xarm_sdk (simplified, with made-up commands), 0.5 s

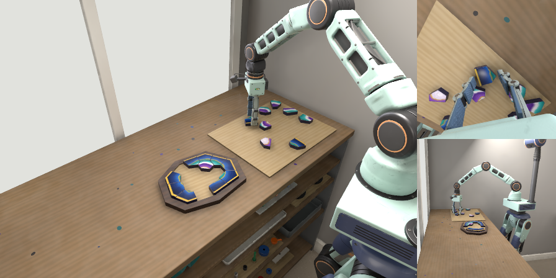R 565 -264 41, -1 0 -100, 69 -73 -1, 62. Base. Camera 41 708 754, 49 -63 -61, -79 -61 -1
arm.set_servo_cartesian([565.5, -263.7, 40.8, -179.6, 0.6, 43.3])
arm.set_gripper_position(383)
base.move(0.0, 0.0, 0.0)

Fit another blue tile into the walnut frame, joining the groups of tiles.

arm.set_servo_cartesian([565.6, -264.3, 39.3, -179.7, 0.6, 43.3])
arm.set_gripper_position(284)
